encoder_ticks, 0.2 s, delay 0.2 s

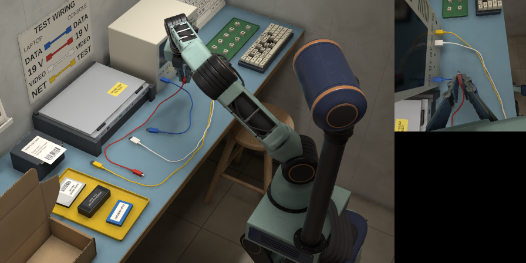R joints -30 43 -70 92 29 58 34, 541 -236 108, 8 -34 -94, -97 -24 0, 12. Torso joints 202. Base. Camera -295 1242 1412, 34 -65 -68, -87 -49 4
1711,2532,1251,3094,2379,2703,2438,12,202,0,0,2048

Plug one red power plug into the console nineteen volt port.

1805,2424,1350,3149,2390,2597,2079,0,202,0,0,2048
